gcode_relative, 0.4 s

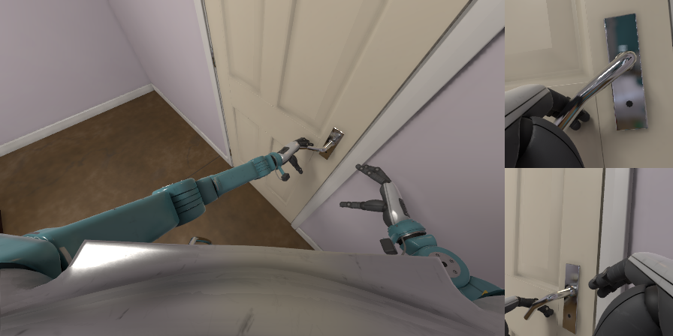R 321 -273 1046, 60 51 -62, 80 -40 45, 96, tips 15 -12 123, 21 106 124, 4 106 125. L 501 -192 926, 10 -76 -64, -83 30 -48, 96, tips 15 12 123, 22 -104 124, 4 -106 126. Camera 100 4 1483, 52 2 -85, 4 -100 0

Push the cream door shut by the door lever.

T1 G91 G1 X0.0 Y0.1 Z0.0
T2 G91 G1 X6.2 Y-6.2 Z0.2
T2 M100 (index) -1.1 6.1 1.4
T2 M100 (middle) 1.0 -0.7 -0.3
